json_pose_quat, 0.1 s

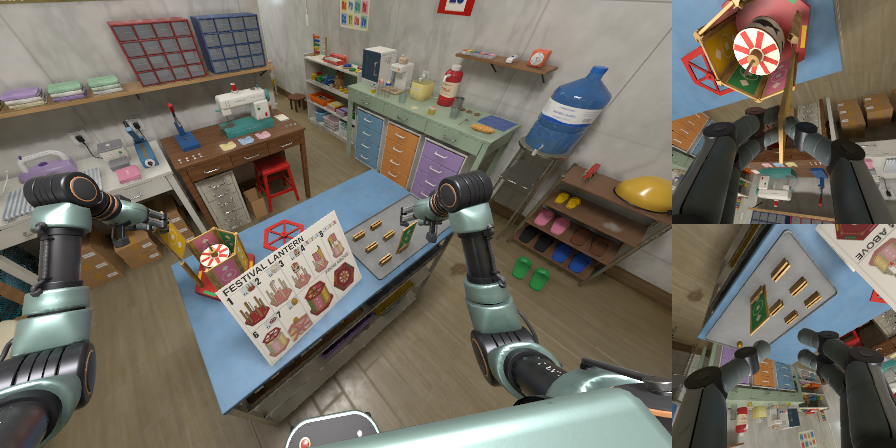R 563 -305 319, 50 0 -87, 23 97 13, 26, tips 0 -22 146, 12 21 146, -12 21 147. L 642 418 320, 43 -8 -90, -3 99 -10, 0, tips 0 7 144, 12 -8 146, -12 -8 146. Base. Camera 134 -11 803, 68 -10 -73, -15 -99 0
{"right": {"position": [0.563, -0.305, 0.319], "rotation": [0.255, 0.127, 0.958, 0.036], "gripper": 0.026, "thumb": [0.000, -0.022, 0.146], "index": [0.012, 0.021, 0.146], "middle": [-0.012, 0.021, 0.147]}, "left": {"position": [0.642, 0.418, 0.320], "rotation": [0.222, -0.028, 0.974, -0.046], "gripper": 0.000, "thumb": [0.000, 0.007, 0.144], "index": [0.012, -0.008, 0.146], "middle": [-0.012, -0.008, 0.146]}, "base": [0.000, 0.000, 0.000]}

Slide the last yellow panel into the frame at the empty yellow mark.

{"left": {"position": [0.642, 0.418, 0.315], "rotation": [0.224, -0.030, 0.973, -0.046], "thumb": [0.000, -0.020, 0.127], "index": [0.012, 0.016, 0.132], "middle": [-0.012, 0.016, 0.133]}}
